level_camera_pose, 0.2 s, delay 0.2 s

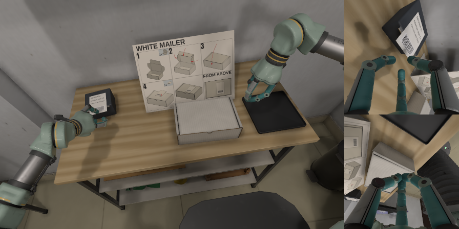R 237 527 448, -27 95 -12, 12 -9 -99, 0, tips 0 -7 147, 7 4 147, -7 4 147. L -360 606 451, 8 67 74, -18 -72 67, 30, tips 0 23 146, 20 -12 146, -19 -12 147. Base. Camera 695, -7 80 59, 100 8 0
R559632362473595488512491401000t500500500i500500500m500500500 L410651363508567574482428567030t500500500i500500500m500500500 B500500500

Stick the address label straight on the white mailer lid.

Rt500504497i495496497m505497497 L407655370501562579483423561030t500500501
